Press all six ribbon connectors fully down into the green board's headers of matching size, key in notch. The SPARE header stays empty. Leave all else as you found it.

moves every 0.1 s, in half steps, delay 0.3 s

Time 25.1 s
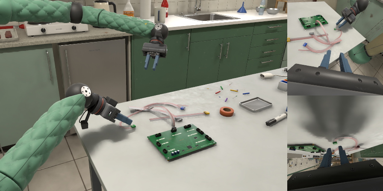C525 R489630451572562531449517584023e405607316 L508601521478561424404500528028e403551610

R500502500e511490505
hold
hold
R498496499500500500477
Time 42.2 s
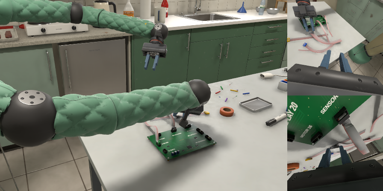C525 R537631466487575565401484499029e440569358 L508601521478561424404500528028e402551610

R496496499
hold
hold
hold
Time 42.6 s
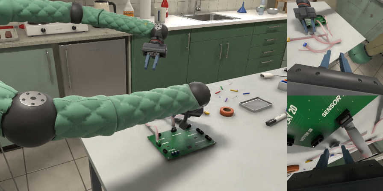C525 R537632466487575565401484499040e440570358 L508601521478561424404500528028e402551610

R496500499506502500500
R496504501513504500500
R496506499513502500500
R497502497
R497500497503502499500
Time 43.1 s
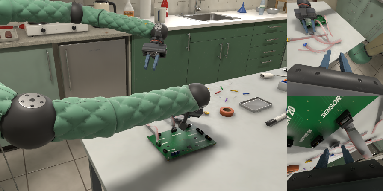C525 R537632466488573567401484499040e440571358 L508601521478561424404500528028e402551610

hold
R499496497500500500460
hold
R498496499
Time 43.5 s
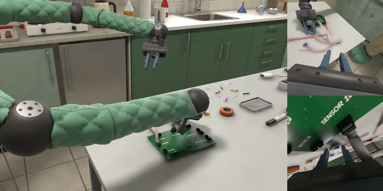C525 R537633467489570571401484500040e438574356 L508601521478561424404500528028e402551610

hold
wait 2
R501462498498496499500e511478531
R503430499494490498500
R504420499487480496500
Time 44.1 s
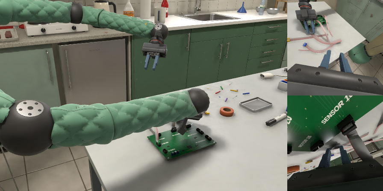C525 R537633467488570571401484499029e438574357 L508601521478561424404500528028e402551610

R502440501482472497500
R504444501480466496500
R503448497479466494500
R503446497480466492500
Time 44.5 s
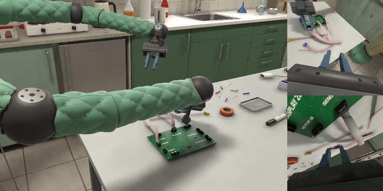C525 R538622467483574565402485490029e442563362 L508601521478562424404500528028e402551610

R504444495480466490500
R503444497480466490500
R504446495481468488500
R504448495483466486500
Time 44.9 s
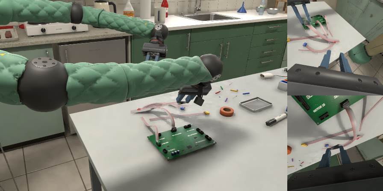C525 R539613467473582550405487472029e445554372 L508601521478561424404500528028e402551610

R504448493483466486500
R507450492483466486500
R509450490486468485500
R512452489486466483500
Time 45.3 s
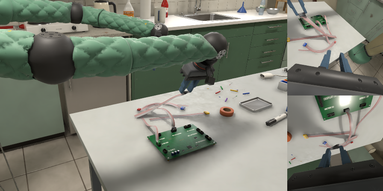C525 R541601466471591530415490448029e447540386 L508601521478561424404500528028e402551610

R512454487486466483500
R515454486488466484500
R518456483489466482500
R521460479489468480500
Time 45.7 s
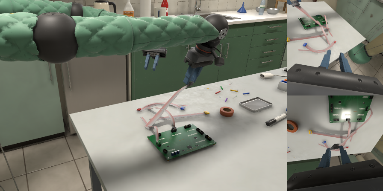C525 R544593465475595516427492432029e447534392 L508601521478561424404500528028e402551610

R523464480491468481500
R525466479493466481500
R528468477493466481500
R530472478494468479500
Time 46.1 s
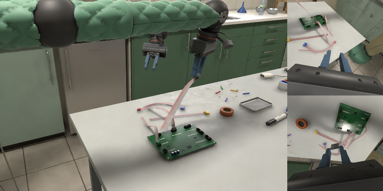C525 R550583462486599501447494416029e446525396 L508601521478561424404500528028e402551610

R533478481496468480500
R537488482498466479500
R540498487498466479500
R538510491498468479500
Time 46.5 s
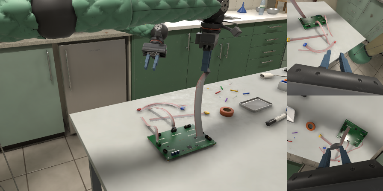C525 R556578458499600495465495406029e446521396 L508601521478561424404500528028e402551610

R534520500500468479500
R529528501502466480500
R525534501503466478500
R521538500505466478500
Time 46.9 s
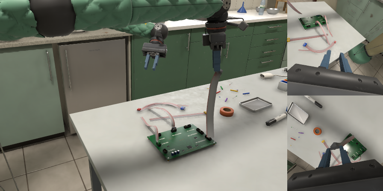C525 R566578456514599495489497401029e446521395 L508601521478561424404500528028e402551610

R513540500506466479500
R506544495506468481500
R500546492506466481500
R495544490508466481500
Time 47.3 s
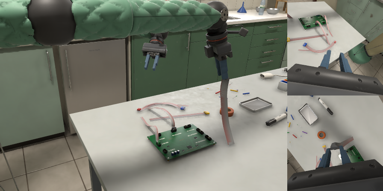C525 R573586457531595504516499401029e447526385 L508601521478561424404500528028e402551610

R490548486510468482500
R477564478508480488500e496552459
R464582468504490495500
R449592461
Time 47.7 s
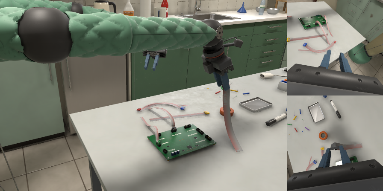C525 R573597456541590517539499408029e447533370 L508601521478561424404500528028e402551610

R443586459
R436578457
R433564458
R443542468
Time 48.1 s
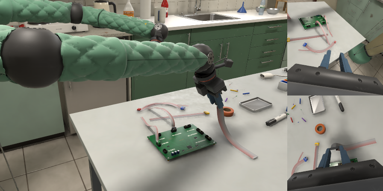C525 R566614449543587522546500411029e445540356 L508601521478561424404500528028e402551610

R460524479
R478508491
hold
hold
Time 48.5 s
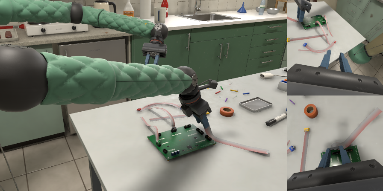C525 R555626442543587522546500411029e442542345 L508601521478562424404500528028e402551610

hold
R497496497
hold
R497496497
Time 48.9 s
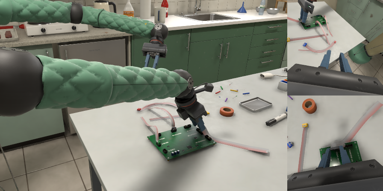C525 R553628442543588522546500411029e442542343 L508601521478561424404500528028e402551610

R497496497
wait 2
R497498497495500503500
R493500496491500508500
R493500496488500511500
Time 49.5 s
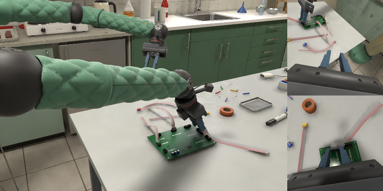C525 R552628441543588522546500411029e441542343 L508601521478561424404500528028e402551610

R493500496488500511500
R494500498
R497504497497500503500
R497504497
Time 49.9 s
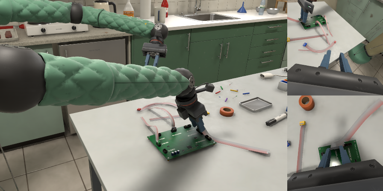C525 R552629441538591516546497411029e443541347 L508601521478561424404500528028e402551610

R497502497
R497500497
hold
hold
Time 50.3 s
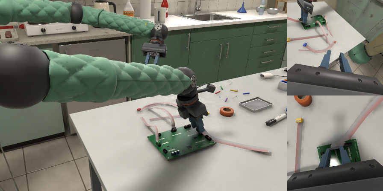C525 R552630441536592514546496411029e443541348 L508601521478561424404500528028e402551610

R498498499
hold
R499498502
R497498501
R497498501502500501500
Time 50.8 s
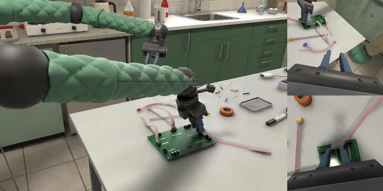C525 R552630441536592514546496411029e443541348 L508601521478561424404500528028e402551610

R498498499
R500498500502500501500
R500498500503500499500
R499500497507500492500
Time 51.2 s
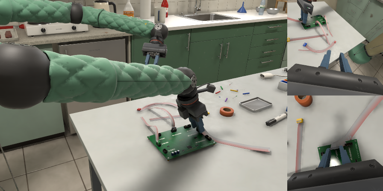C525 R552630441535592515546497411029e443542348 L508601521478561424404500528028e402551610

R497500497511500485500
R495502494511500485500
R495502496509500486500
R493502496
